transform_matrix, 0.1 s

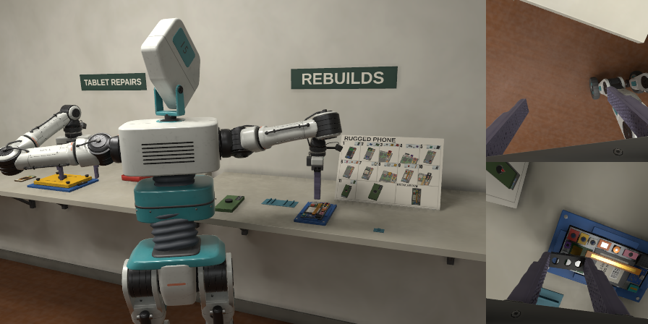R 225 -561 63, 1 0 -100, -97 26 -1, 55. L 269 409 179, 0 0 -100, 0 -100 0, 128. Base. Camera -1397 -172 616, 97 -5 -24, -6 -100 -4
right matrix: -0.260 -0.966 0.006 0.225 -0.966 0.260 0.002 -0.561 -0.004 -0.005 -1.000 0.063; gripper: 0.055
left matrix: 1.000 0.000 0.000 0.269 0.000 -1.000 -0.001 0.409 0.000 0.001 -1.000 0.179; gripper: 0.128
base: 0.000 0.000 0.000

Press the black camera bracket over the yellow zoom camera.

right matrix: -0.417 -0.909 -0.002 0.199 -0.909 0.417 -0.001 -0.583 0.002 0.001 -1.000 0.053; gripper: 0.047
left matrix: 1.000 0.000 0.000 0.269 0.000 -1.000 0.000 0.409 0.000 0.000 -1.000 0.180
